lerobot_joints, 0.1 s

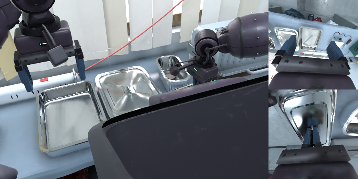R joints 132 85 -97 122 -79 77 -35, 630 -238 98, 1 0 -100, 99 12 1, 6. L joints 156 89 -76 125 133 -105 76, 495 207 351, 0 0 -100, 0 100 0, 94. Torso joints 95. Camera 50 174 626, 76 -23 -61, -32 -95 -4
{"right_j1.pos": 132.3, "right_j2.pos": 85.4, "right_j3.pos": -96.6, "right_j4.pos": 121.7, "right_j5.pos": -79.2, "right_j6.pos": 77.1, "right_j7.pos": -35.0, "right_grip.pos": 6, "left_j1.pos": 156.4, "left_j2.pos": 88.5, "left_j3.pos": -76.3, "left_j4.pos": 125.0, "left_j5.pos": 133.0, "left_j6.pos": -104.7, "left_j7.pos": 76.3, "left_grip.pos": 100, "t1.pos": 95.0}

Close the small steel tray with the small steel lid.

{"right_j1.pos": 132.5, "right_j2.pos": 82.6, "right_j3.pos": -94.3, "right_j4.pos": 116.0, "right_j5.pos": -77.0, "right_j6.pos": 79.7, "right_j7.pos": -51.9, "right_grip.pos": 0, "left_j1.pos": 156.2, "left_j2.pos": 88.5, "left_j3.pos": -76.4, "left_j4.pos": 124.9, "left_j5.pos": 132.8, "left_j6.pos": -104.6, "left_j7.pos": 76.1, "left_grip.pos": 100, "t1.pos": 95.0}
